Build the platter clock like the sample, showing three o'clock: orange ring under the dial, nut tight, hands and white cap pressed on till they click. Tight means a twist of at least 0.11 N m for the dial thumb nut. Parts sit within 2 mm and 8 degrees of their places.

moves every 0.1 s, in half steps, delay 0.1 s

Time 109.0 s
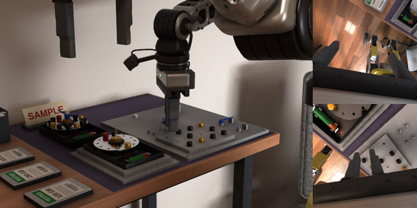C516 R509592507499600500481500598022e555522561 L476535433500600500557500582110e492481362

R539522495
R519518497
R504512499
R500508500
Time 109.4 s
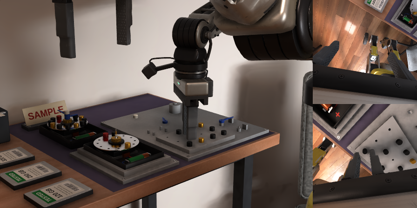C516 R514596507500600500481500598022e558524562 L476535433500600500557500582110e492481362

hold
R499502501
hold
hold
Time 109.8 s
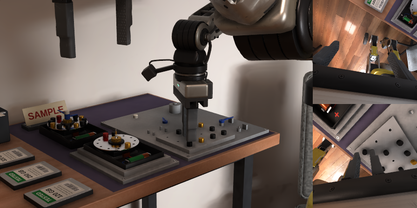C516 R514597507500600500481500598022e558525562 L476535433500600500557500582110e492481362

hold
R501508499
R501514499
R500516500
R500514500
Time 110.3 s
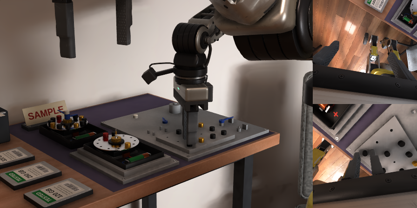C516 R514599507500600500481500598022e557526562 L476535433500600500557500582110e492481362

R500510500
R500506500
hold
hold
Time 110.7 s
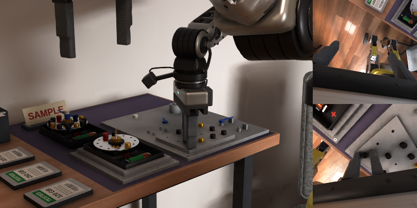C516 R514600507500600500481500598022e557527562 L476535433500600500557500582110e492481362

R500500500500500500487
hold
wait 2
R500498500500500500497
R500488500
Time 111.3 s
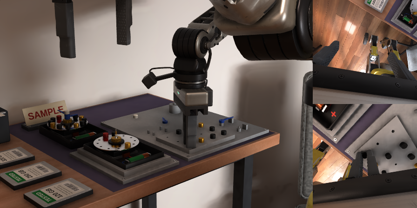C516 R514600507500600500481500598011e557527562 L476535433500600500557500582110e492481362

R496476498
R472464490
R446458478
R424462468
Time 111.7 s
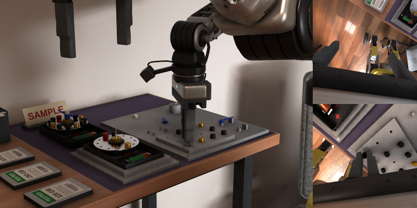C516 R512596506500600500481500598011e556525561 L477535433500600500557500582110e492481362

R413474465
R409484463
R412490463
R423496467
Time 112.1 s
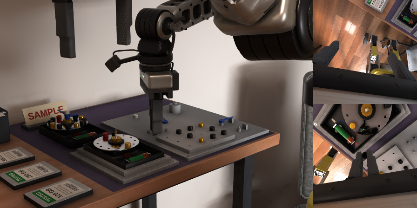C516 R494590499500600500481500598011e543523550 L476535433500600500557500582110e492481362

R434502473
R452510481
R467514487
R483516493
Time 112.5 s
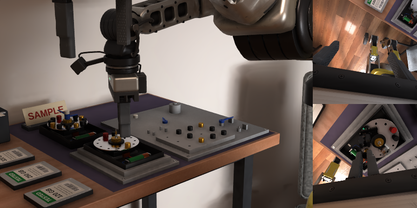C516 R480590493501600500481500598011e534524538 L476535433500600500557500582110e492481362

R494514500
R499510501
R500506500
R500504500
